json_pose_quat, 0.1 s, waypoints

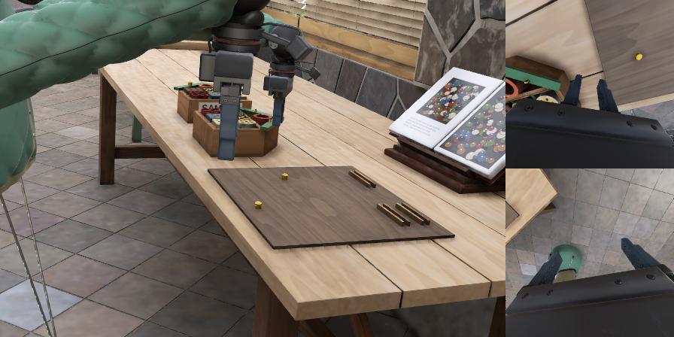R 639 -540 1076, 0 0 -100, 0 -100 0, 110. L 743 310 910, 1 0 -100, -20 -98 0, 30. Camera 662 -1408 1310, 2 95 -30, 100 1 9
{"right": {"position": [0.639, -0.540, 1.076], "rotation": [0.000, 1.000, 0.000, -0.001], "gripper": 0.110}, "left": {"position": [0.743, 0.310, 0.910], "rotation": [0.001, -0.995, 0.099, -0.003], "gripper": 0.030}}

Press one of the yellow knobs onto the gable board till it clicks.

{"right": {"rotation": [0.001, 1.000, 0.000, 0.000]}, "left": {"position": [0.758, 0.236, 0.902], "rotation": [0.001, -0.999, 0.044, -0.002]}}
